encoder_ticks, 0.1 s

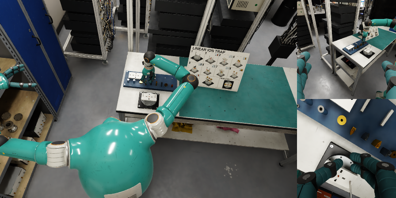R joints 80 81 -64 100 -83 90 -63, 461 -348 128, -1 0 -100, 19 -98 0, 12, tips 0 -15 145, 12 14 146, -12 14 146. L joints 50 70 23 93 -57 93 -113, 419 318 450, 35 -87 -34, -92 -38 2, 126, tips 0 75 145, 12 -74 147, -12 -74 147. Torso joints 477. Base. Camera -393 -2 1272, 51 -22 -83, -32 -95 5
2961,2966,1316,3184,1101,3069,1332,12,0,-15,145,12,14,146,-12,14,146,2612,2850,2315,3111,1403,3103,763,126,0,75,145,12,-74,147,-12,-74,147,477,0,0,2048

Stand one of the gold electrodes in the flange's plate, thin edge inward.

2968,2938,1311,3136,1087,3072,1408,13,0,-16,146,12,14,147,-12,15,146,2612,2849,2315,3110,1404,3103,763,126,0,75,145,12,-74,147,-12,-74,147,477,0,0,2048
